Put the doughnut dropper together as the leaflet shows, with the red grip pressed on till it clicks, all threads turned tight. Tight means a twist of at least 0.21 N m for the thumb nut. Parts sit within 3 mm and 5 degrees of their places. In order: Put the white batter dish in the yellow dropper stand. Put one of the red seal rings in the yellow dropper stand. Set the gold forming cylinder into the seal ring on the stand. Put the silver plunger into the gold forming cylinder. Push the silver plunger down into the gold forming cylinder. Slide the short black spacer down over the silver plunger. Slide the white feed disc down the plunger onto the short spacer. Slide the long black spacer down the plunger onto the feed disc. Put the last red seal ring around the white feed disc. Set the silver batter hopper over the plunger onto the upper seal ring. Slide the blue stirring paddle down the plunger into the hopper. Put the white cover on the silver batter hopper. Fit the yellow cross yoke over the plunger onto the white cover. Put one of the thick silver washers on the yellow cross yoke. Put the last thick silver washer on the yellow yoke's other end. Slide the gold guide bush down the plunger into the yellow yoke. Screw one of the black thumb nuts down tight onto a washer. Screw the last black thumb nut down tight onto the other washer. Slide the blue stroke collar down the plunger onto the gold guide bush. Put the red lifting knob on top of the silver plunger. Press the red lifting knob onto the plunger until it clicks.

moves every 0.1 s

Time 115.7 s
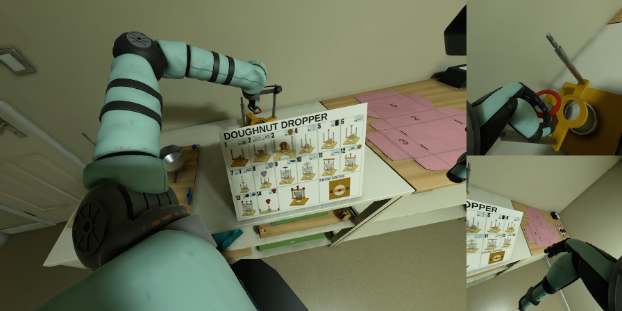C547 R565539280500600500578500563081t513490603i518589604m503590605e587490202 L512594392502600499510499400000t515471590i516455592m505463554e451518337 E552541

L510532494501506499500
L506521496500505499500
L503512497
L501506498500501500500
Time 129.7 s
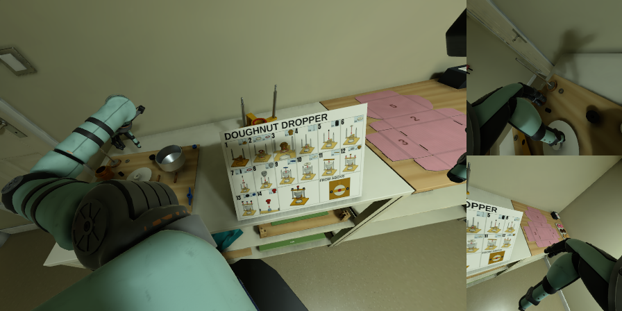C547 R565540281500600500578500563081t513490603i518589604m503590605e588490202 L378598363501600500600499495062t513498605i517423605m503423605e388561289 E552541

L450508486500483501500
L450509486501483501500
L451509487501483501500
L452511487500484501500
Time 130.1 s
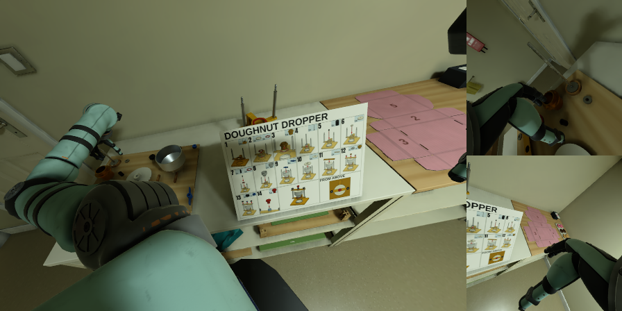C547 R565539281500600500578500563081t513490603i518589604m503590605e588490202 L355602357501600500598499522062t513498605i517423605m503423605e387563287 E552541

L455513488500489501500
L459513489500495501500
L469510492
L480507495501499501500
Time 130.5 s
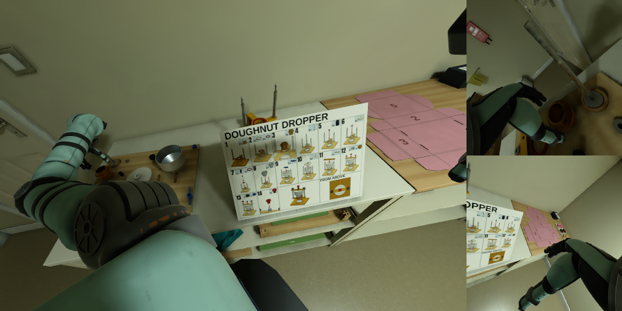C547 R565539281500600500578500563081t513490603i518589604m503590605e588490202 L340608353501600499596499529062t513498605i517423605m503423605e389565289 E552541

L488504497
L494501498
L497499499
hold
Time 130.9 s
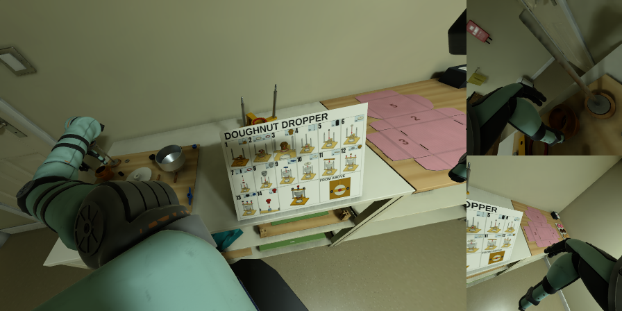C547 R565539281500600500578500563081t513490603i518589604m503590605e588490202 L337610353500600500595500530062t513498605i517423605m503423605e389566290 E552541

hold
hold
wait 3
Le502505501
Le505515503
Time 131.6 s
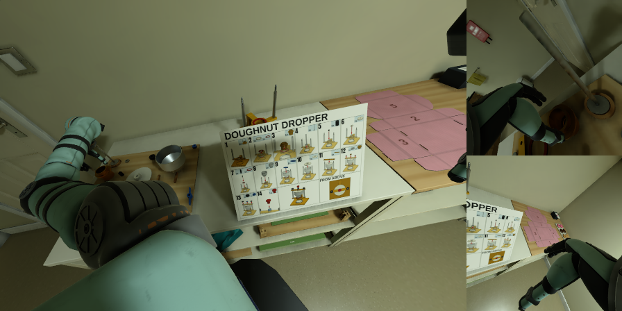C547 R566540281500600500578500563081t513490603i518589604m503590605e588490202 L337610353500600500595500530062t513498605i517423605m503423605e389567290 E552541

Le507520506
Le507517504
hold
hold
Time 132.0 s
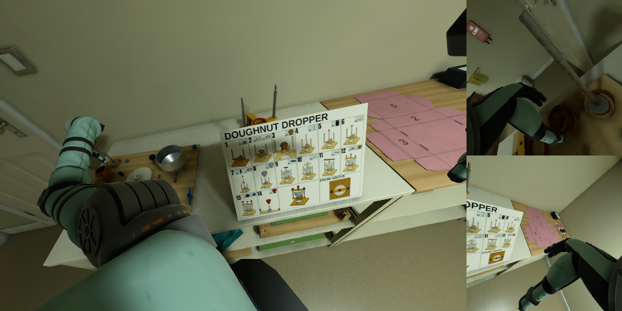C547 R565540281500600500578500563081t513490603i518589604m503590605e588490202 L337610353500600500595500530062t513498605i517423605m503423605e391573291 E552541

L500507498
L500514498
L500514499
L500510499
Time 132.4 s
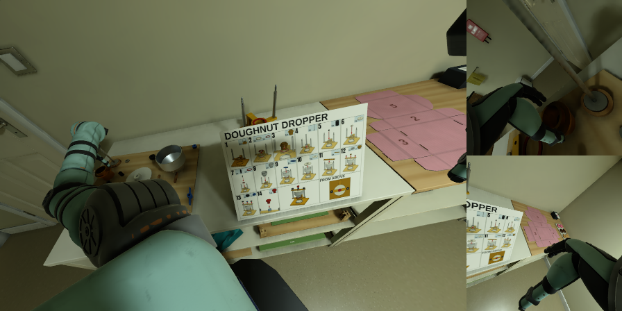C547 R565540281500600500578500563081t513490603i518589604m503590605e588490202 L337615353500600500595500530062t513498605i517423605m503423605e392575292 E552541

L501506498
R500499498 L500503498
hold
L500499499
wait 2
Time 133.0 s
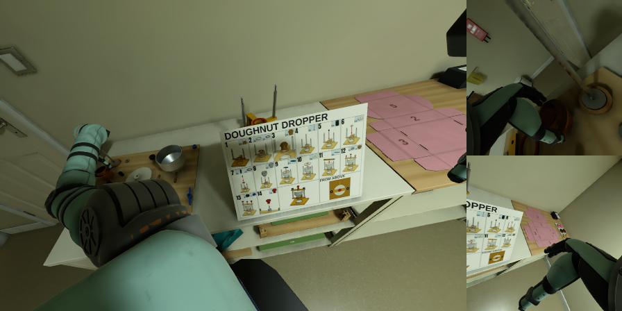C547 R565540281500600500578500563081t513490603i518589604m503590605e588490202 L337617353500600500595500530062t513498605i517423605m503423605e392576291 E552541

Lt500499500i500503500m500503500
Lt500493500i500508500m500508500
Lt500489500i500512500m500511500
Lt500490500i501505500m500505500
Lt500497500i501505500m500499500
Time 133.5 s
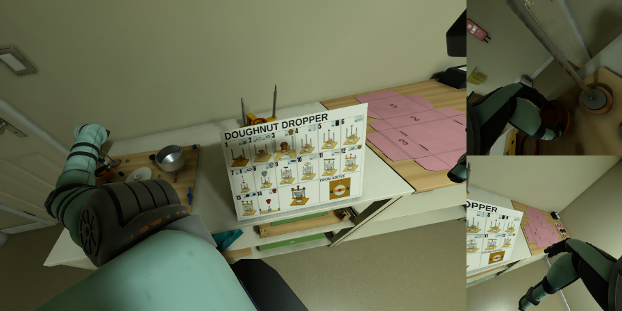C547 R565540281500600500578500563081t513490603i518589604m503590605e588490202 L337617353500600500595500530047t513491605i517433605m503430606e392576291 E552541

Li500501500m500501500
Lt500494499i500505499m500503499
Lt500489498i499508499m500505499
Lt500488498
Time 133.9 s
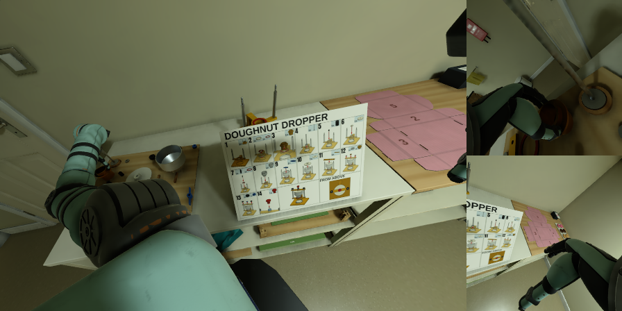C547 R565540281500600500578500563081t513490603i518589604m503590605e588490202 L337617353500600500595500530043t513489604i518434605m503433605e392576291 E552541

Lt501486498i500510499m500506500
Li500511499
hold
hold
L502484501500502500500
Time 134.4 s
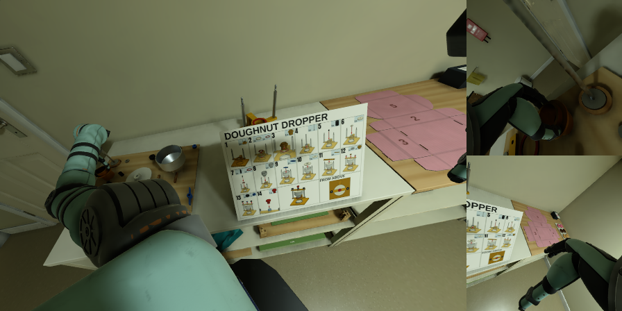C547 R565540281500600500578500563081t513490603i518589604m503590605e588490202 L337617353500600500596500529042t513489604i518435605m503434605e392576291 E552541

L504468504500503500500
L508456506500504500500
L514448507500506500500
L523452507500509500500
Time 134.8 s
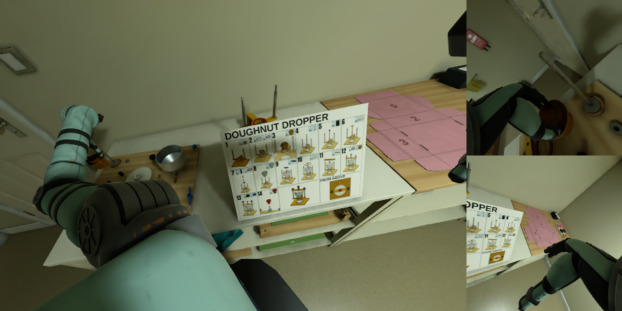C547 R566540281500600500578500563081t513490603i518589604m503590605e588490202 L342598356500600500598500521042t513489604i518435606m503434606e391571292 E552541

L532463506500512500500
L540475504500516500500
L546485502500518499500
L551492501499519499500
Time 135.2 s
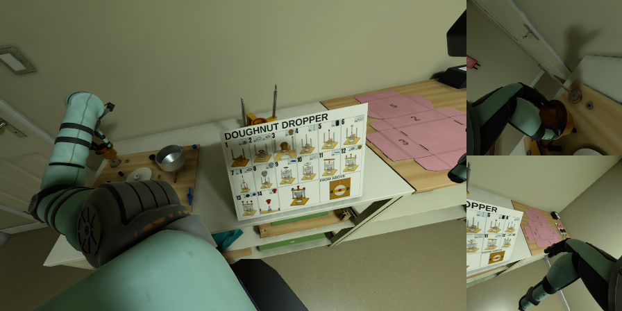C547 R566540281500600500578500563081t513490603i518589604m503590605e588490202 L361589359499600500600501497041t513489604i518435606m503434606e390572288 E552541

L554495502499519499500
L555497501500519499500
L555497501500519499500
L555496501499519499500
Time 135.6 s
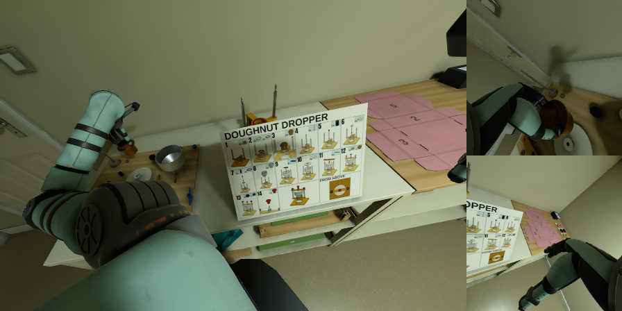C547 R565540281500600500578500563081t513490603i518589604m503590605e588490202 L385588360498600500595502468042t513489604i518435606m503434606e389573285 E552541

L555496501499519498500e500497505
L555496501500519498500e502499509
L556496501500519499500e502497512
L556496501500519499500
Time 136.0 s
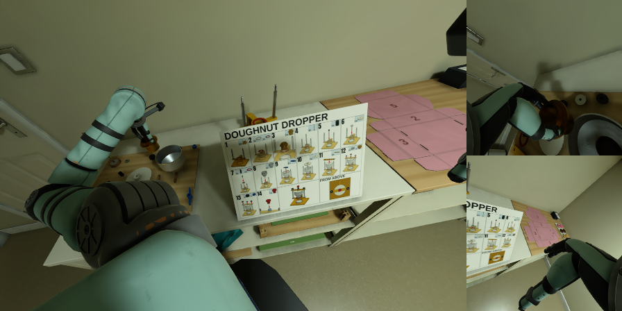C547 R565540281500600500578500563081t513490603i518589604m503590605e588490202 L409587361499600500582501442041t513489604i518435606m503434606e389571288 E552541

L555496501500519499500
L555496501499520499500e504484522
L556496501499520498500e506484524
L556496501500519498500e511489527
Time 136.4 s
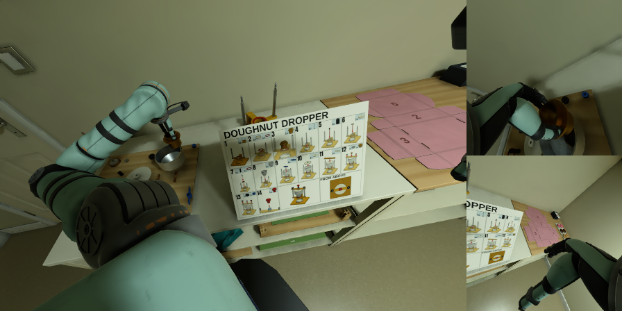C548 R565539280500600500578500563081t513490603i518589604m503590605e587490202 L433586362499600500561500421041t513489604i518435606m503434606e391564297 E552541

L556495501500519499500e515493532
L555496501500519499500
L555496501500520499500
L556495502500520499500
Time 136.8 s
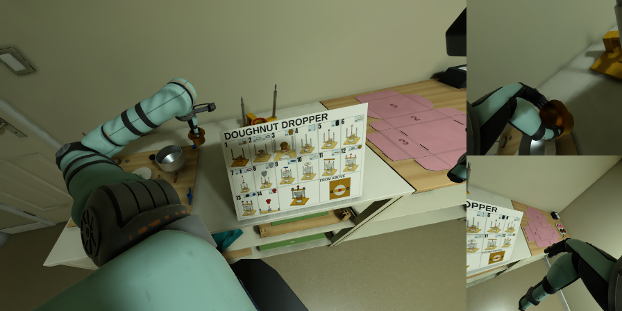C547 R565540281500600500578500563081t513490603i518589604m503590605e588490202 L457586364499600500535500406041t513489604i518435606m503434606e398560311 E552541

L556495501500519499500
Re500500501 L556495501500519498500e527489531
L555495501500520498500e528487530
L555495501500520499500e529482528
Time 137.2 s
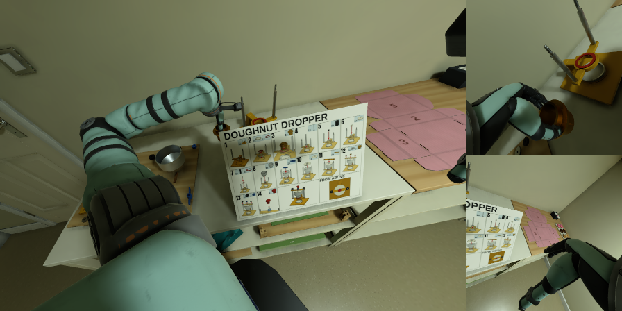C547 R565540280500600500578500563081t513490603i518589604m503590605e587490202 L481585365499600500507500400041t513489604i518435606m503434606e409553325 E552541

L554495501500519499500e532481526
L549494503500519498500e529480520
L543495504500519498500t502486498m500505498
L536495508500514498500e524474511
